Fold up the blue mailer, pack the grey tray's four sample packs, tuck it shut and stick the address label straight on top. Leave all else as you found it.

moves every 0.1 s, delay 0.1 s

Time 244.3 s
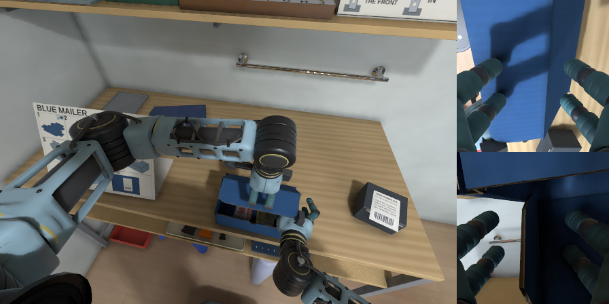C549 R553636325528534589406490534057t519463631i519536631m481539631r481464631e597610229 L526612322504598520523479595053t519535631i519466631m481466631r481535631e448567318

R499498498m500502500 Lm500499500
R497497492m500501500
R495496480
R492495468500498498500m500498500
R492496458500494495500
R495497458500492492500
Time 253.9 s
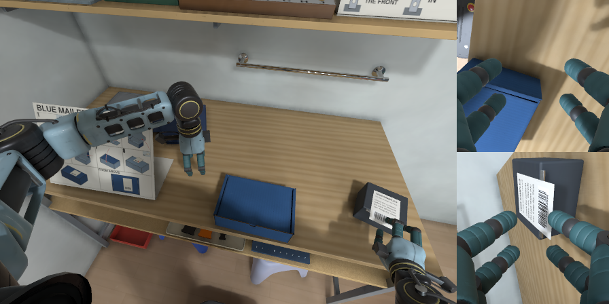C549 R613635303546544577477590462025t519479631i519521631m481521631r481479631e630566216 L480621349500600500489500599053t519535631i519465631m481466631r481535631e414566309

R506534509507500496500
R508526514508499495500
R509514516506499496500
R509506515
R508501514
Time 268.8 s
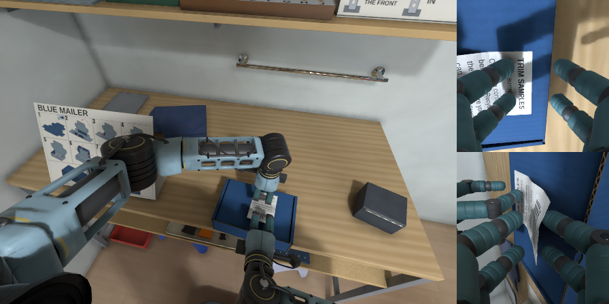C549 R527638311517550585490587451016t519484631i519516632m481516631r481484631e590612241 L533642338504599512529487595033t519525631i519476630m481476630r481525631e457577315

Li500497501
R500500499
R499500497 Li500496502m500497502
R498500495
R497500491
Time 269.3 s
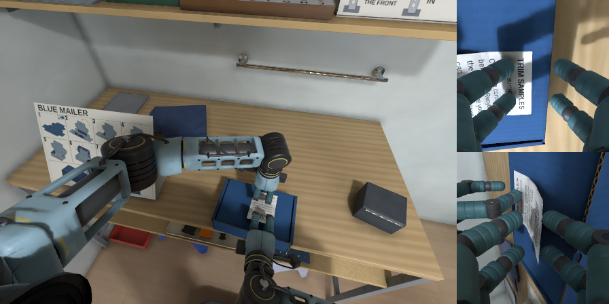C549 R527638310517550585490587451016t519484631i519516631m481516631r481484631e590613241 L533642338504599512529487595033t519525631i519476630m481476630r481525631e457577315

R496499487 Li500495502m500497502
R494498481
R492497476
R494498481 Li500495502m500496502
hold
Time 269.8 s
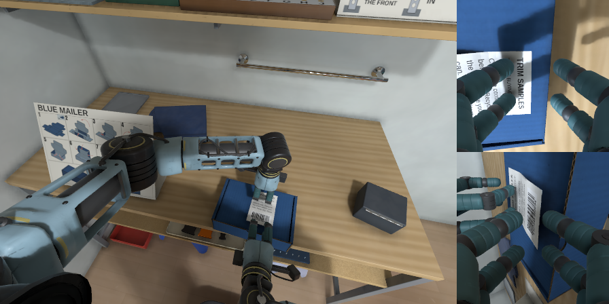C549 R525637303517550585490587451016t519484631i519516631m481516631r481484631e589614237 L533642338504599512529487595033t519525631i519476631m481475631r481525631e457577315

Li500494502
hold
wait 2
Li500493501m500496501
R499500501
R499501501 Lm500495501
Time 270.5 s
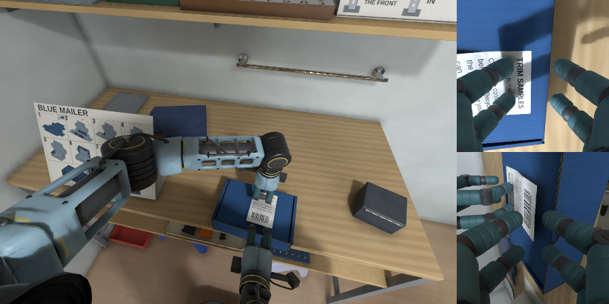C549 R524637301517550585490587451016t519484631i519516631m481516631r481484631e589614237 L533641339504599512529487595034t519525631i519475631m481475631r481525631e457577315

hold
hold
Li500493502
hold
R500501498501500499500
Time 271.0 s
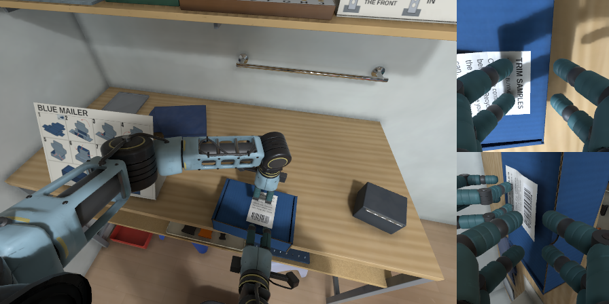C549 R524637302517550585490587451016t519484631i519516631m481516631r481484631e588614237 L533642339504599512529487595034t519525631i519475631m481475631r481525631e457577315

R496509491507504498500
R492518484513508496500
R491525483514508496500 Li500493502m500496502
R494527488510506497500
R498529495505503499500
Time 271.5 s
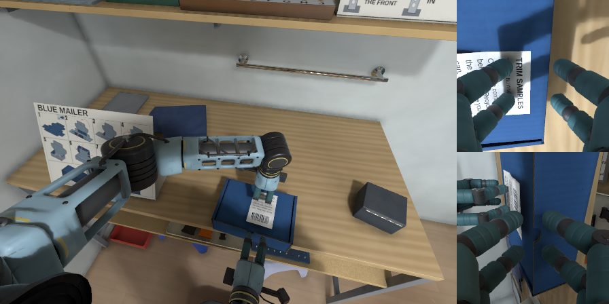C549 R522645297527536590490593466016t519484631i519516631m481516631r481484631e582617234 L533641339504599512529487595034t519525631i519475631m481475631r481525631e457577315

R500529501502501500500 Li500492502
R502522505e498500504
R502513508
R503506510
R503503510
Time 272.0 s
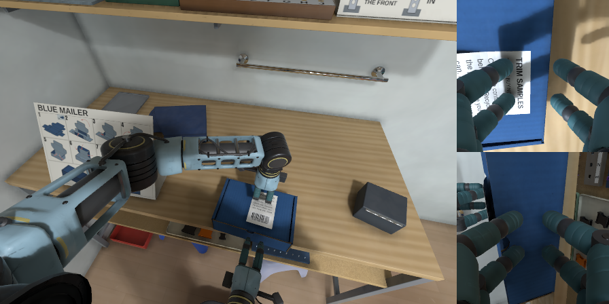C549 R523653299528534590490594468016t519484631i519516631m481516631r481484631e580617235 L533641339504599512529487595034t519525631i519475631m481475631r481525631e457577315

R503501508
hold
hold
R500500500
Li500491501
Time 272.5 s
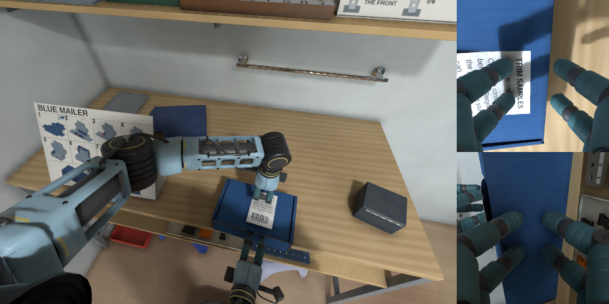C549 R523654301527534590490594467016t519484631i519516631m481516631r481484631e580617236 L533641339504599512529487595034t519525631i519475631m481475631r481525631e457577315

L499507498
L497506493m500495501
L495505486
L493504481
L493504478i500491502
